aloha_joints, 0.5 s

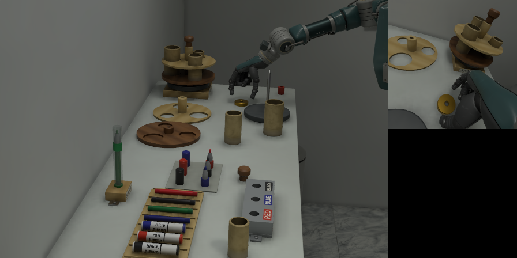R joints 79 55 -100 95 -121 37 -120, 614 -180 41, 0 27 -96, 100 1 0, 41, tips 15 8 124, 16 85 125, 6 44 74, -10 41 66, -21 39 60. Torso joints 716. Base. Camera -294 1729 723, 46 -81 -36, -86 -50 2
[1.386, 0.962, -1.737, 1.657, -2.109, 0.642, -2.090, 0.43, 0.015, 0.008, 0.124, 0.016, 0.085, 0.125, 0.006, 0.044, 0.074, -0.010, 0.041, 0.066, -0.021, 0.039, 0.060, 0.716, 0.000, 0.000, 0.000]

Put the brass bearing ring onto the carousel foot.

[1.385, 0.946, -1.770, 1.634, -2.112, 0.617, -2.070, 0.43, 0.015, 0.008, 0.124, 0.016, 0.085, 0.125, 0.006, 0.044, 0.075, -0.010, 0.041, 0.066, -0.021, 0.039, 0.059, 0.716, 0.000, 0.000, 0.000]
